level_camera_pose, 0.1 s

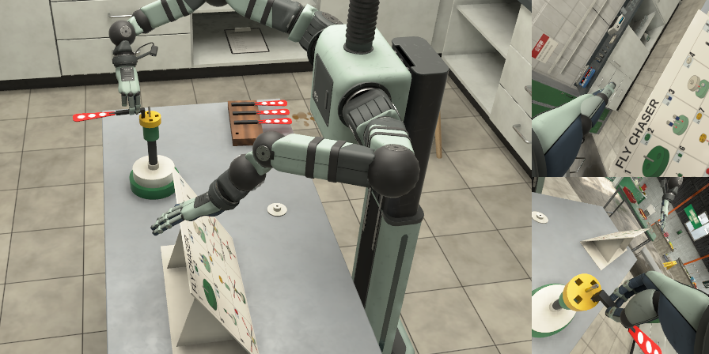R -317 1022 1597, -4 100 1, 25 2 -97, 7, tips 12 26 105, 20 46 105, 5 47 105, -8 36 47. L -100 972 1057, 0 100 -1, 100 0 -6, 25, tips 47 -87 62, 23 -120 82, 3 -129 85, -15 -122 82. Base. Camera 1292, 2 61 79, 100 -4 0
R421755649496600501525502403007t500500500i500500500m500500500r500500500 L475743514500600499600500494025t500500500i500500500m500500500r500500500 B500500500

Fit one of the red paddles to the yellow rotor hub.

R421757649496600501525502403000t502512497i499494498m499495498 Lr500501500
